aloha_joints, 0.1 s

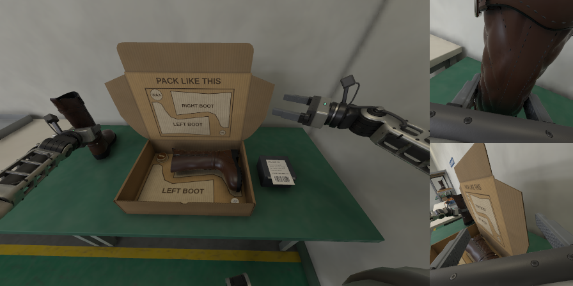R joints -9 72 8 107 -30 30 -76, 493 -317 311, 73 68 -6, 68 -73 0, 110. L joints 53 37 -47 46 26 -10 -148, 739 420 151, 96 8 -28, 8 -100 0, 64. Torso joints 405. Base. Head -12 42. Camera 123 -17 525, 73 -15 -67, -21 -98 0
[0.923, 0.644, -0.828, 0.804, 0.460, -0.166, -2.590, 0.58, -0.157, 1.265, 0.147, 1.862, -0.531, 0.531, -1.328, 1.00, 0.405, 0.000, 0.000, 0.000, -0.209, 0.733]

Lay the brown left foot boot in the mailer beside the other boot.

[0.777, 0.592, -0.521, 1.017, 0.144, -0.412, -2.504, 0.49, -0.160, 1.265, 0.150, 1.862, -0.531, 0.532, -1.328, 1.00, 0.406, 0.000, 0.000, 0.000, -0.209, 0.733]
